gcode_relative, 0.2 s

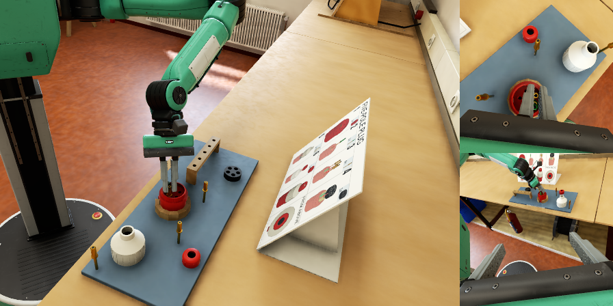R 371 -232 366, 27 80 -54, 94 -34 -4, 110. L 617 284 99, 49 -14 -86, -27 -96 0, 9. Camera 1153 49 652, -65 47 -60, 50 86 13

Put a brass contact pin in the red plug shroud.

T2 G91 G1 X-0.8 Y0.4 Z-2.5 A-0.1 B0.1 C0.5 S23.7
